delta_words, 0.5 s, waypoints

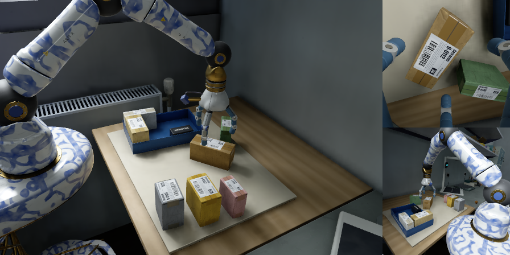R 77 522 815, -1 100 -1, 39 1 92, 116, tips 0 -66 147, 57 33 147, -57 33 147. Base. Camera 636, 1 53 85, 100 -2 0

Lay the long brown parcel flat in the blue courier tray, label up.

R right 10 down 3 near 7 cw 2 tipright 1 close 2t500503500i498499500m502499500 B500500500
